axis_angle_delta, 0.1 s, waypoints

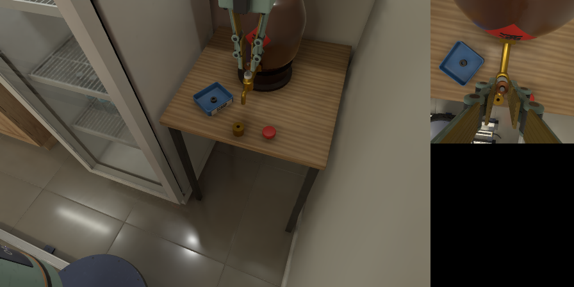R 792 -385 215, 0 0 -100, 0 -100 0, 21. Base. Camera 207 -575 720, 49 28 -83, 37 -92 -9

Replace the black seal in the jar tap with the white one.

position: 0.0 0.0 -1.4; rotation: -0.89 -0.37 0.26 0.4; gripper: 1.2
base: 0.0 0.0 0.0
